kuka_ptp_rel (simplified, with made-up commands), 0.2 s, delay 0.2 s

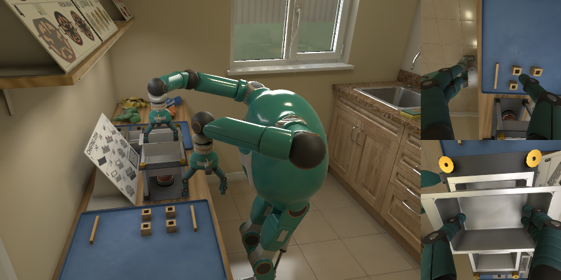R joints 111 34 -73 75 -76 97 -114, 490 0 225, -1 0 -100, 100 0 -1, 100, tips 0 -55 147, 12 62 146, -12 63 146. L joints 99 99 -75 121 -71 90 46, 359 342 204, 1 1 -100, 100 1 1, 100, tips 0 59 145, 12 -58 147, -12 -58 147. Torso joints 476. Base. Camera 456 1148 775, -13 -89 -43, -99 15 -1

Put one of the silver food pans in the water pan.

R: PTP_REL {A1 -0.11, A2 -0.15, A3 -0.06, A4 0.02, A5 -0.12, A6 -0.16, A7 0.09}
R: GRIP(124.4)
L: GRIP(100.4)
